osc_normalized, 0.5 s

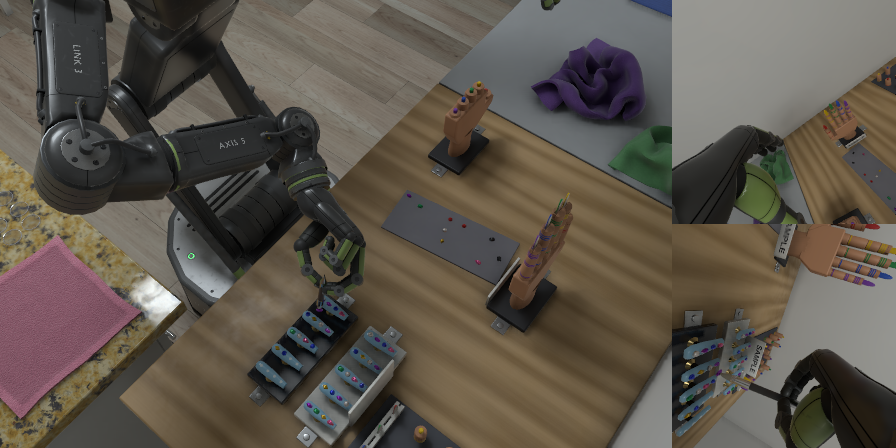R 516 -292 928, 31 -86 -41, 92 38 -11, 1, tips 17 39 107, 18 56 110, 4 55 115, -10 43 56, -22 42 51. L 522 95 1201, 0 0 -100, -100 0 0, 96, tips 15 12 123, 21 -106 124, 4 -106 125, -13 -107 122, -28 -104 102. Base. Camera 834 -586 1757, -38 40 -84, 77 64 -4

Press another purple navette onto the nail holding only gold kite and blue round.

[0.019, -0.378, -0.018, 0.001, -0.001, -0.532, 0.99, 0.000, 0.000, 0.000, 0.000, 0.000, 0.000, 0.000, 0.000, 0.000, 0.000, 0.000, 0.000, 0.000, 0.000, 0.000, 0.000, 0.000, 0.000, 0.000, 0.000, 0.000, -1.00, 0.000, 0.000, 0.000, 0.000, 0.000, 0.000, 0.000, 0.000, 0.000, 0.000, 0.000, 0.000, 0.000, 0.000, 0.000, 0.000, 0.000, 0.000]
